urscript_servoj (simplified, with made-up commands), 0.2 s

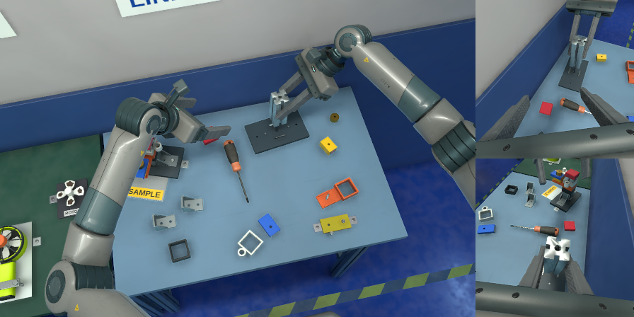R joints 62 13 -49 57 -94 82 -66, 742 2 135, -8 66 -75, 99 11 0, 37. L joints 51 40 -41 96 -107 74 -16, 721 189 197, 37 -53 -76, -82 -57 0, 108. Torso joints 762. Base. Camera 154 213 1123, 43 -7 -90, -22 -98 -3
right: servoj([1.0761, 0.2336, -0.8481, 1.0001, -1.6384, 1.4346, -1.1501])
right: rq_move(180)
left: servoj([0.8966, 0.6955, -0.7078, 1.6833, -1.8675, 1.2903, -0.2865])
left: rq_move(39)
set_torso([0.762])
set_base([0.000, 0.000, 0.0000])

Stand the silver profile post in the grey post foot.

right: servoj([1.0646, 0.2275, -0.8511, 0.9762, -1.6400, 1.4210, -1.1763])
right: rq_move(200)
set_base([0.000, 0.000, -0.0002])
